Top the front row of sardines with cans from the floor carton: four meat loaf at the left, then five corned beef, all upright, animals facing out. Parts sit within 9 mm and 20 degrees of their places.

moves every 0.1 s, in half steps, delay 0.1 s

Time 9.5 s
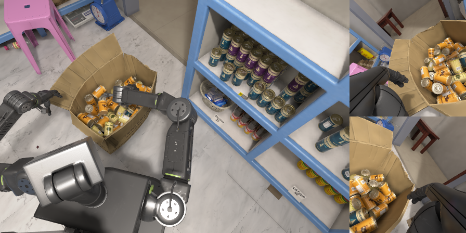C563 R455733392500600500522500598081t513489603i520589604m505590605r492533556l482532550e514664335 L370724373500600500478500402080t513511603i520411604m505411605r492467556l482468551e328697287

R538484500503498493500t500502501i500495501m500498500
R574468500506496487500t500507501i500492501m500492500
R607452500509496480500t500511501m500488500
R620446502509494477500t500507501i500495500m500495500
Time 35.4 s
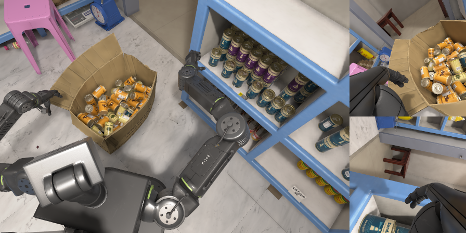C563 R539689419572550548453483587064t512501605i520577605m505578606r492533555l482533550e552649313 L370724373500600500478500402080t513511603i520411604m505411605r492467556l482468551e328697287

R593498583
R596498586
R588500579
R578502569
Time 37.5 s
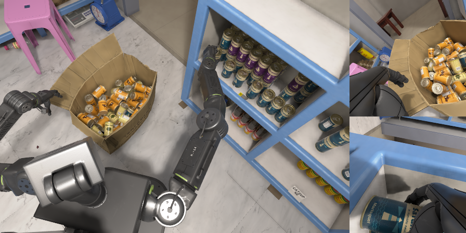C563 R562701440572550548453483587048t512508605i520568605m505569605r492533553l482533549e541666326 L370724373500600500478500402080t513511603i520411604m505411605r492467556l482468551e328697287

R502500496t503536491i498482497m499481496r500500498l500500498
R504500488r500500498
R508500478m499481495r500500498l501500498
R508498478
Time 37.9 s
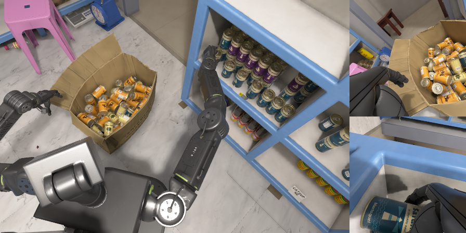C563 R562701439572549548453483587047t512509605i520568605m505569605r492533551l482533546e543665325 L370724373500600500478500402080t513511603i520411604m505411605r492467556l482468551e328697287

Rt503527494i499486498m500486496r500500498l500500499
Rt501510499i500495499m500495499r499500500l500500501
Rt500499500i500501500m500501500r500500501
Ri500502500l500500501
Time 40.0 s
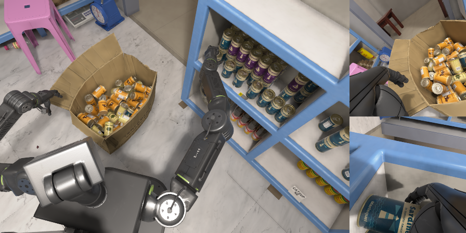C563 R563698437572550548453483587063t513502605i520577605m505577606r492533555l482533550e545662323 L370724373500600500478500402080t513511603i520411604m505411605r492467556l482468551e328697287

R489450486
R473454472
R449470450500502500500
R424484425
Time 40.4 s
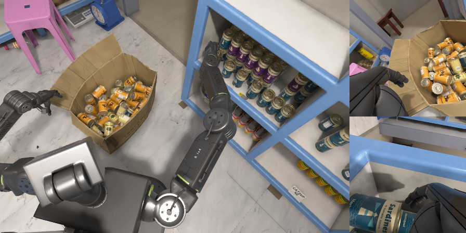C563 R560690435572549548453483587063t513502605i520577605m505577606r492533555l482533550e547656320 L370724373500600500478500402080t513511603i520411604m505411605r492467556l482468551e328697287

R395494399
R382496386
R409498411
R452500450
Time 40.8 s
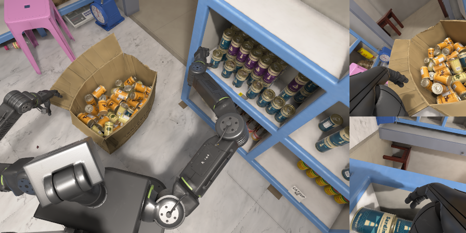C563 R543689419573549548454483587063t513502605i520577605m505577606r492533555l482533550e554649312 L370724373500600500478500402080t513511603i520411604m505411605r492467556l482468551e328697287

R485500484
hold
hold
hold
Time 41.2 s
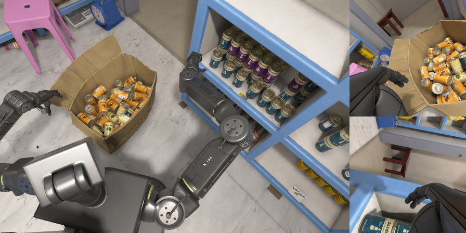C563 R539689415573549548454483587063t513502605i520577605m505577606r492533555l482533550e554649311 L370724373500600500478500402080t513511603i520411604m505411605r492467556l482468551e328697287

hold
L503502501499498498500
L507506503498498494500e504510507
L514514507496496491500e506522510
L524520511496494486500e512530519
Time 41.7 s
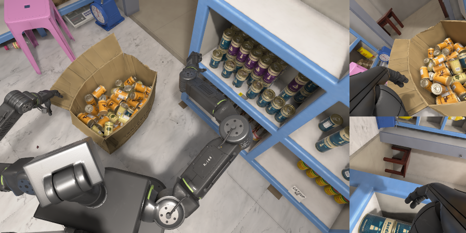C563 R539689415573550548454483587063t513502605i520577605m505577606r492533555l482533550e554649311 L371725374503600499479499402080t513511603i520411604m505411605r492467556l482468551e329699288

L533526514494492483500e515534526
L545528519491492479500e519540533
L560530523489494476500e525544543
L575532528488496474500e532548553
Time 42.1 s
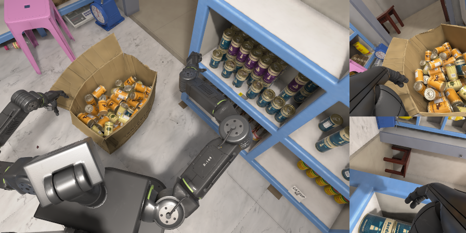C563 R539689415573550548454483587063t513502605i520577605m505577606r492533555l482533550e554649311 L379730377514599494483496401080t513511603i520411604m505411605r492467556l482468551e332705293

L590530533488498474500e537544564
L604524536488500477500e541540576
L615516538490502480500e545530585
L621510537490506485500e549520592
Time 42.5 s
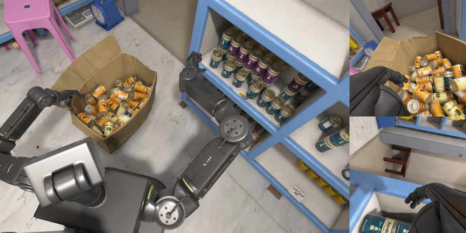C563 R539689415573550548454483587063t513502605i520577605m505577606r492533555l482533550e554649311 L395735382527595486483491402080t513511603i520411604m505411605r492467556l482468551e338711306

L624502534491508489500e552508595
L623496533491508494500e553494597
L617488530494508499500e552480595
L605486527498508504500e550470589
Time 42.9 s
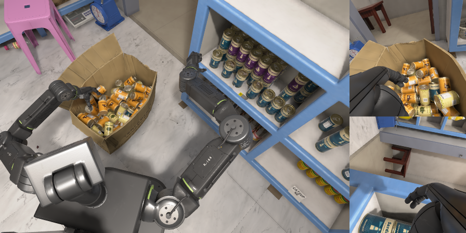C563 R539689415573550548454483587063t513502605i520577605m505577606r492533555l482533550e554649311 L416735388530593479478485404080t513511603i520411604m505411605r492467556l482468551e347711322

L591482523499508510500e546460582
L577482520501506513500e540452574
L562480519504504514500e537452564
L547482517506502513500e531454552
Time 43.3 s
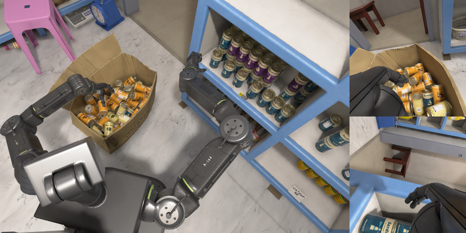C563 R539689415573550548454483587063t513502605i520577605m505577606r492533555l482533550e554649311 L430732392522595478475484405080t513511603i520411604m505411605r492467556l482468551e354704335

L534484516505502511500e526460540
L522486512504502509500e521470529
L513490509503500508500e515480519
Le506488510
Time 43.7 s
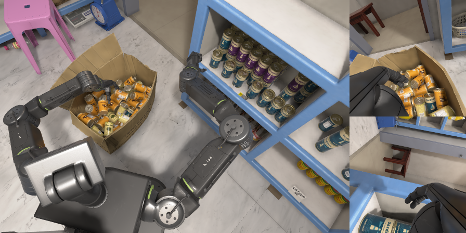C563 R539689415573550548454483587063t513502605i520577605m505577606r492533555l482533550e554649311 L434730394516597480475484404080t513511603i520411604m505411605r492467556l482468551e358698341

hold
hold
hold
L502542499t500497501i500506501m500503500e495500496
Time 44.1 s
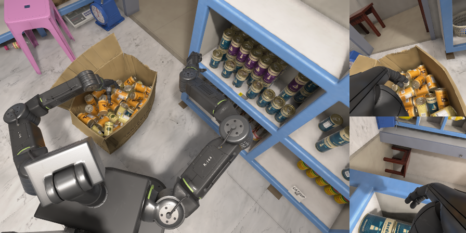C563 R539689415573550548454483587063t513502605i520577605m505577606r492533555l482533550e554649311 L435730395515597480476484404080t513511603i520411604m505411605r492467556l482468551e358697342

L502590499t500491501i500508501m500509500e496516491
L500642500t500490501m500510500e502538485
L499666498t500495500i500505500m500505500e512566478
L498670497503500501500t500498500i500502500
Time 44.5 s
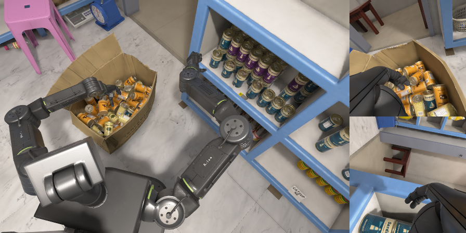C563 R539689415573550548454483587063t513502605i520577605m505577606r492533555l482533550e555649311 L435749395515597480476484404068t513501605i520420605m505420605r492467556l482468551e359702340

L500652496t500490501i500507501m500505500r500499498l500500498
L500602496t500496500i500501500m500502500r500500499l500500499
L501552497t500501500i500499500
Lr500500501l500500501
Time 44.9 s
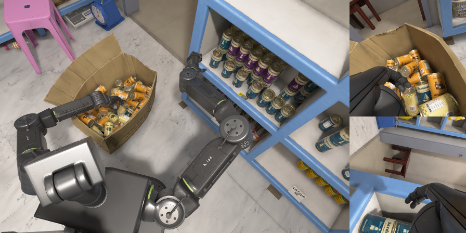C563 R539689415573550548454483587063t513502605i520577605m505577606r492533555l482533550e555649311 L435770394515597480476484404062t513497605i520423606m505422605r492466555l482468549e361711337

Lm500499500
hold
hold
L500528500
L499558498
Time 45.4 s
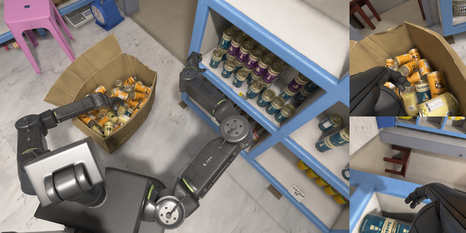C563 R539689415573550548454483587063t513502605i520577605m505577606r492533555l482533550e555649311 L435771394515597481476485404066t513500605i520421606m505421605r492466555l482467550e362712337

L500584496498500501500
L498590494
L500580493
L501564490500500500500t500499500i500501500m500503500
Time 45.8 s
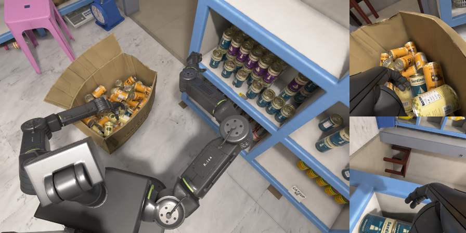C563 R539689415573550548454483587063t513502605i520577605m505577606r492533555l482533550e555649311 L435785394515597480476484404066t513500605i520421606m505421605r492466555l482467550e366717335

L501548490t500497500i500504500m500505500
L502538492m500505500
L501524494t500497500i500504500m500505500
L501512497t500497500i500504500m500505500
